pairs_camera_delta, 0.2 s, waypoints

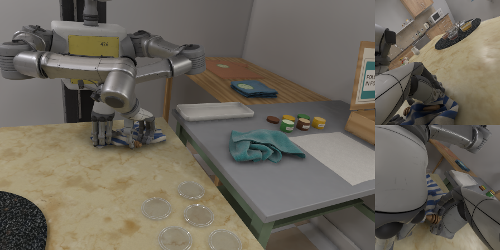R -165 54 908, -13 89 44, 50 -32 80, 31, tips 15 27 134, 25 74 135, 6 74 135, -11 75 131. L -280 52 893, -9 95 29, -20 -30 93, 0, tips 19 -50 133, 27 -56 136, 6 -53 133, -11 -52 132. Base. Camera 1245, 13 -89 -44

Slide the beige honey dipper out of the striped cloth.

R: position x=+0 y=+3 z=+1 grip=-1 thumb thumb_x=+0 thumb_y=+0 thumb_z=+0 index index_x=+0 index_y=+0 index_z=+0 middle middle_x=+0 middle_y=+0 middle_z=+0 ring ring_x=+0 ring_y=+0 ring_z=+0 | L: position x=+0 y=+3 z=+1 rotation rx=+0.1 ry=+0.0 rz=+0.0 thumb thumb_x=+1 thumb_y=-15 thumb_z=-6 index index_x=-5 index_y=+14 index_z=-6 middle middle_x=+0 middle_y=+2 middle_z=-1 ring ring_x=+0 ring_y=+0 ring_z=+0 | base forward=+0 left=+0 turn_left=+0.0
